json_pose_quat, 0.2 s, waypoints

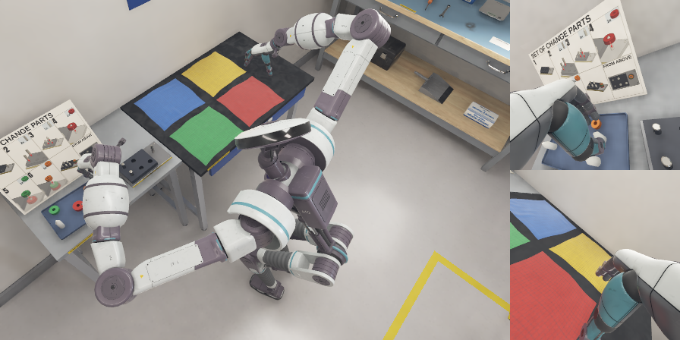R 544 -630 959, 0 0 -100, 100 0 0, 119, tips 21 -14 152, 30 130 154, 6 130 155. L 793 286 938, 1 0 -100, -97 -23 -1, 37, tips 21 -30 153, 30 -87 154, 6 -87 154. Base. Camera -53 646 2158, 21 -50 -84, -87 -48 7
{"right": {"position": [0.544, -0.630, 0.959], "rotation": [0.000, 0.707, 0.707, 0.000], "gripper": 0.119, "thumb": [0.021, -0.014, 0.152], "index": [0.030, 0.130, 0.154], "middle": [0.006, 0.130, 0.155]}, "left": {"position": [0.793, 0.286, 0.938], "rotation": [0.003, -0.783, 0.622, -0.004], "gripper": 0.037, "thumb": [0.021, -0.030, 0.153], "index": [0.030, -0.087, 0.154], "middle": [0.006, -0.087, 0.154]}, "base": [0.000, 0.000, 0.000]}

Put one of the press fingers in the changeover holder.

{"left": {"position": [0.804, 0.305, 0.926], "rotation": [-0.001, -0.783, 0.622, -0.002], "index": [0.030, -0.086, 0.154], "middle": [0.006, -0.086, 0.154]}}
